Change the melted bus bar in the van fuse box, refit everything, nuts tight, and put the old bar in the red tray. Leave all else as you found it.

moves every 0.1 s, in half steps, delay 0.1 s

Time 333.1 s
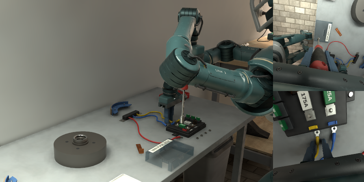C518 R542660631500600501437501423020e608583657 L545588547500600499428500569034e531558478

R500478500
R503462499
R506452496500500500508
R523456482
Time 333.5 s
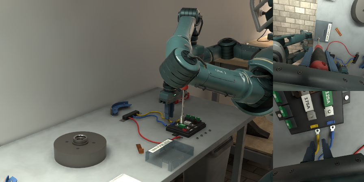C518 R542654631500600501437501423022e608580658 L545588547500600499428500569034e531558478

R545468463e520466515
R565482446e521468516
R578494438498500499500e521476516
R565500448
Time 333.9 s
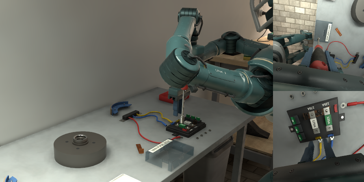C518 R553648622499600501437501422028e612573661 L545588547500600499428501569034e531558478

R541500466
R521500483
R506500496
hold
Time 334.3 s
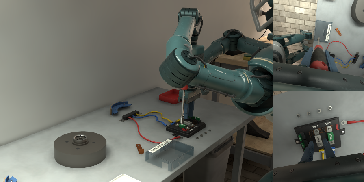C518 R561648615500600501437500423028e614571663 L545588547500600499428500569034e531558478

hold
R500508500
R500518500
R500530500
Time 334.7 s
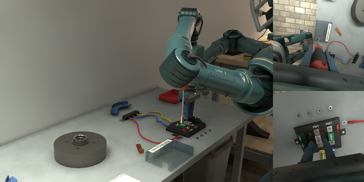C518 R561649616500600500437500423028e614571663 L545588547500600499428500569034e531558478

R501534498
R500526500
R500514500
R500506500
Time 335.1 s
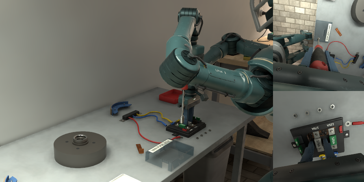C518 R561655616500600500437500423028e613575662 L545588547500600499428500569034e531558478

hold
R500500500500500500482
hold
hold
